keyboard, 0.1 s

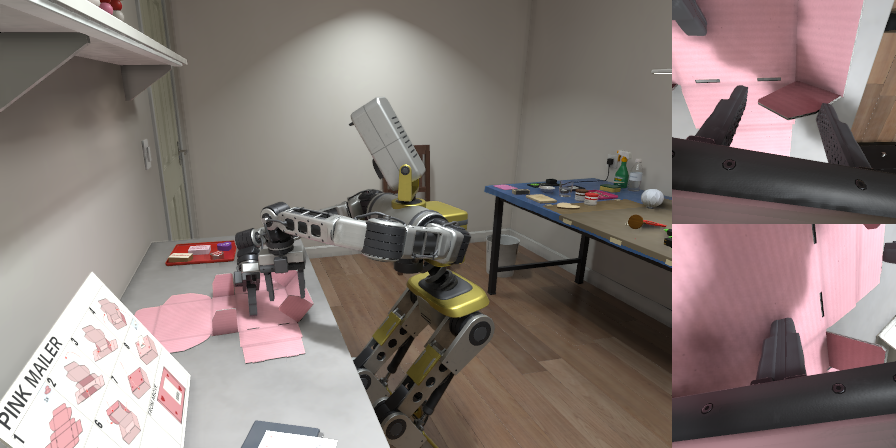R -237 575 1086, 13 75 -64, 19 -66 -73, 0. L -137 505 1044, 7 100 0, 100 -7 2, 67. Base. Camera 1390, -1 29 96, 100 2 0

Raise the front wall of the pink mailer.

L> a10 f1 s4 i2 q2 j1 z11
